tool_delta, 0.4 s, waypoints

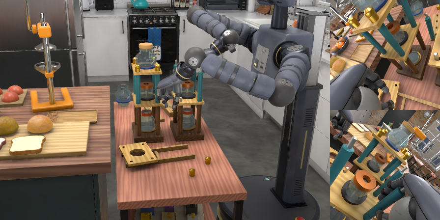R 128 464 1587, -28 96 -3, -94 -28 -18, 16, tips 15 31 124, 25 63 126, 6 62 126, -10 43 56, -22 42 51. L 19 497 1326, 0 100 0, 87 0 -50, 7, tips 15 -31 124, 16 -62 125, 7 -43 74, -10 -40 66, -22 -39 60. Base. Camera 699, 0 36 93, 100 0 0

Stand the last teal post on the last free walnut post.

R498522426500500499523t500488500i499511499m500513499r500498507l501498506 L500500500500500500501t500500500i500501500m499500500r500500500l500500500
